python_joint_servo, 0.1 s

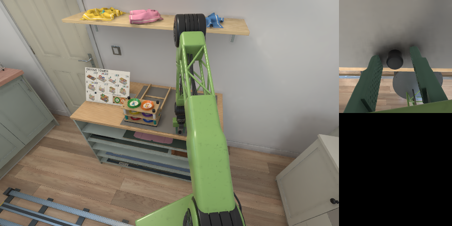R joints 18 57 126 1 -2 1, 656 -198 14, 0 0 -100, -35 -94 0, 42. Torso joints 816. Base. Camera 16 162 921, 66 -28 -69, -39 -92 0
arm.servo_j([0.321, 0.987, 2.196, 0.021, -0.039, 0.020])
arm.gripper.move(0.042)
torso.move(0.816)
base.move(0.000, 0.000, 0.000)

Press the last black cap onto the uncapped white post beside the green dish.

arm.servo_j([0.321, 0.990, 2.195, -0.018, -0.042, 0.060])
